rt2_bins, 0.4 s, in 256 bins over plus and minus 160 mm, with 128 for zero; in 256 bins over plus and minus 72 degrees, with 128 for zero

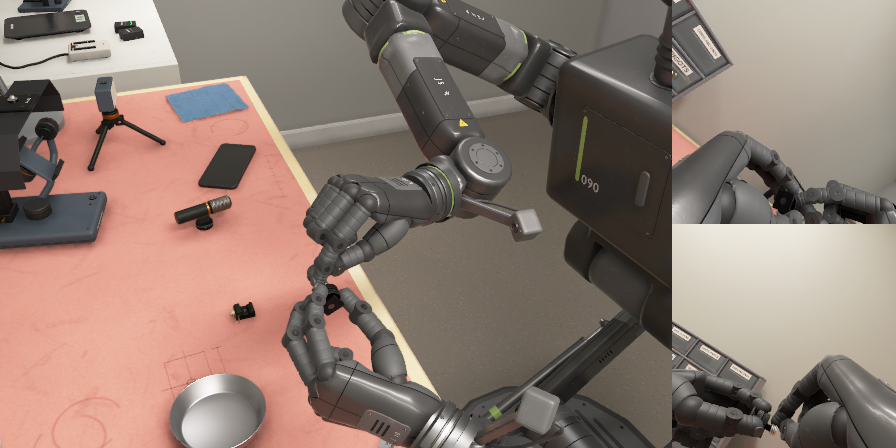R 589 102 223, 81 21 -54, 54 8 84, 0, tips 9 50 120, 18 49 123, 7 44 71, -10 41 63, -21 40 57. L 593 129 214, -12 -96 23, -98 8 -19, 14, tips 14 -30 124, 23 -57 125, 7 -61 125, -10 -43 56, -22 -42 51. Camera 771 526 616, -34 -74 -58, -91 42 0

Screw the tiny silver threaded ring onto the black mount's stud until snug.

0 128 128 128 128 128 128 255 127 129 127 129 127 128 128 128 126 128 128 126 128 128 127 128 128 128 128 128 128 254 128 128 128 128 128 128 128 128 128 128 128 128 128 128 128
